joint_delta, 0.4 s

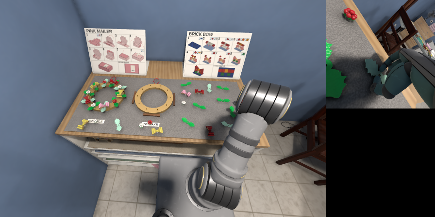R joints 15 30 -21 116 -62 16 100, 406 -299 856, 0 0 -100, 29 -96 0, 6, tips 14 25 90, 15 51 91, 5 37 57. Torso joints 541. Base. Camera 12 163 1503, 58 3 -81, 6 -100 0

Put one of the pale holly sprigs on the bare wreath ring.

R508389573537550545372494t500502499i500497499m500500498 B500500500
